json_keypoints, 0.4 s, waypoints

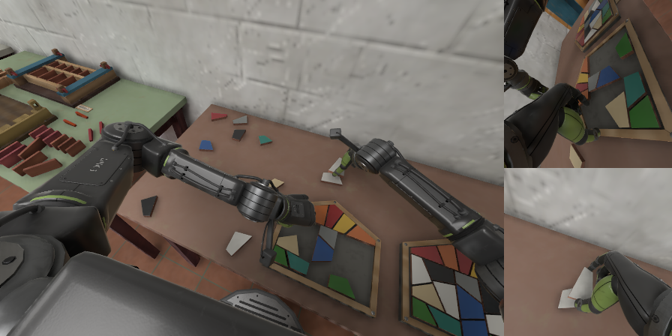R 599 -126 61, 8 22 -97, 94 -33 0, 42, tips 15 8 125, 15 86 125, 7 44 64, -10 41 57, -22 41 52. L 355 -15 60, 27 8 -96, -31 95 0, 34, tips 15 -13 124, 15 -80 125, 6 -43 74, -10 -40 66, -22 -40 59. Base. Camera 96 23 605, 58 19 -79, 31 -95 0
{"right": {"points": [589.8, -153.2, 177.6, 570.3, -116.2, 61.0, 628.6, -136.6, 61.1], "thumb": [15.0, 8.2, 124.6], "index": [15.1, 86.4, 125.4], "middle": [6.7, 43.6, 64.0], "ring": [-9.8, 41.2, 56.8], "little": [-21.8, 40.8, 52.0]}, "left": {"points": [322.7, -24.6, 174.9, 346.5, 10.8, 59.6, 363.2, -40.1, 59.8], "thumb": [14.8, -13.3, 124.4], "index": [15.1, -80.1, 125.3], "middle": [6.5, -43.4, 73.9], "ring": [-9.8, -40.2, 65.7], "little": [-21.6, -39.6, 59.2]}, "base": [0.0, 0.0, 0.000]}

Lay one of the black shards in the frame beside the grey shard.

{"right": {"points": [557.7, -140.9, 177.1, 525.8, -121.6, 60.6, 570.4, -106.0, 60.6], "thumb": [15.9, 22.9, 123.6], "index": [16.1, 72.1, 124.6], "middle": [6.7, 44.4, 62.7], "ring": [-9.8, 42.6, 55.6], "little": [-21.9, 42.3, 50.7]}, "left": {"points": [343.1, 43.6, 173.7, 356.6, 88.3, 60.0, 389.8, 45.8, 60.0], "thumb": [14.7, -13.5, 124.4], "index": [15.1, -79.7, 125.3], "middle": [6.5, -43.2, 73.5], "ring": [-9.9, -40.1, 65.4], "little": [-21.5, -39.7, 58.5]}, "base": [0.1, 0.0, 0.000]}
